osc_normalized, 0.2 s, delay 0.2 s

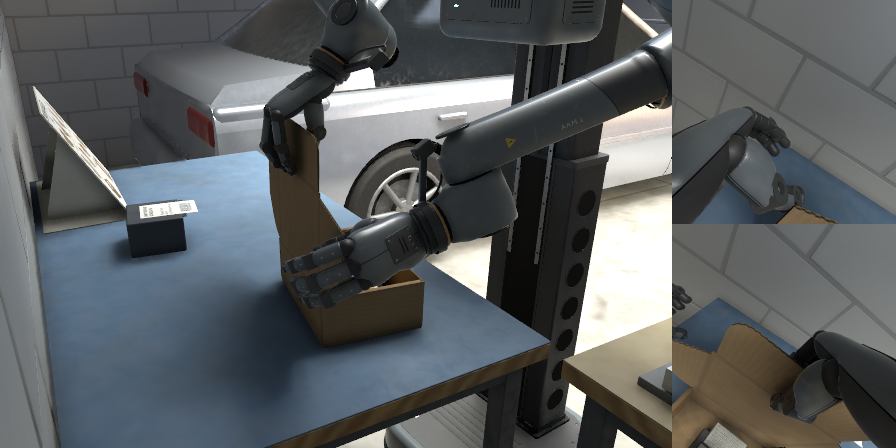R 579 79 1059, 0 0 -100, 98 -20 0, 8, tips 17 33 124, 24 55 125, 6 60 124, -13 54 121. L 659 259 991, 49 -76 -43, -84 -54 0, 52, tips 17 -13 123, 27 -81 125, 6 -81 124, -16 -81 121. Base. Camera 976 830 1306, -49 -79 -38, -85 53 -1

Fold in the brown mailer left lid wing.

[0.001, 0.003, -0.039, 0.000, 0.000, 0.000, 0.93, 0.000, 0.000, 0.000, 0.000, 0.000, 0.000, 0.000, -0.027, -0.001, 0.000, 0.000, 0.000, -0.101, -0.013, 0.006, 0.001, 0.002, -0.022, -0.09, -0.001, 0.004, 0.006, 0.000, 0.000, 0.000, 0.000, 0.000, 0.000, 0.000, 0.000, 0.000, 0.000, 0.000, 0.000]
